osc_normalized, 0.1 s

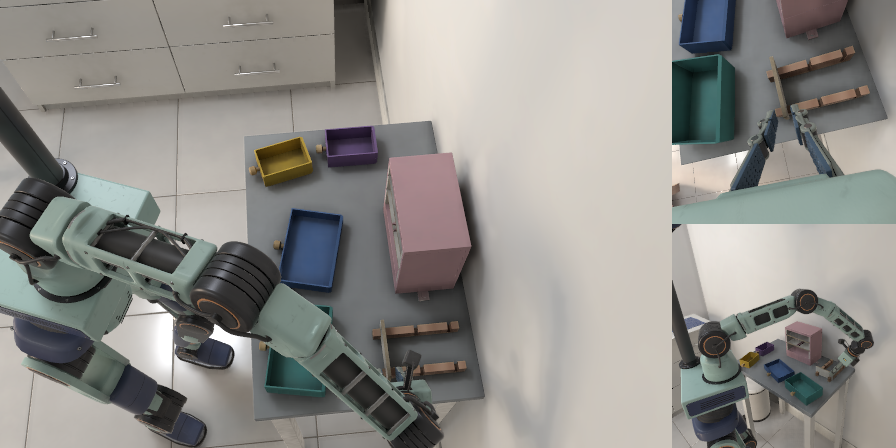R 599 10 852, -18 46 -87, 93 37 0, 26. Base. Camera 591 -283 2073, -13 42 -90, 96 28 -1

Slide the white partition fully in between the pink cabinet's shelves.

[-0.002, 0.014, -0.034, 0.000, 0.000, 0.000, 0.62, 0.000, 0.000, 0.000]
